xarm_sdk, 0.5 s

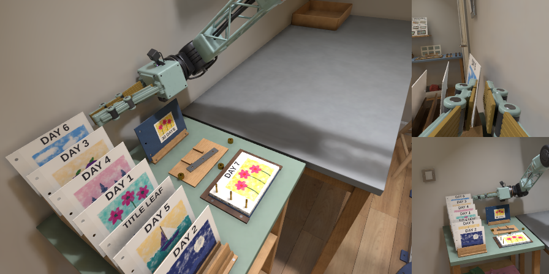R 1153 193 204, 34 93 -11, 91 -36 -21, 13. Base. Camera 664 544 574, 36 -66 -66, -90 -42 -7
arm.set_servo_cartesian([1152.8, 192.8, 203.8, -117.5, -76.5, 6.7])
arm.set_gripper_position(63)
base.move(0.0, 0.0, 0.0)

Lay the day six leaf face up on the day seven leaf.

arm.set_servo_cartesian([1158.1, 223.1, 203.3, -117.9, -76.5, 6.9])
base.move(-0.1, 0.1, 0.0)
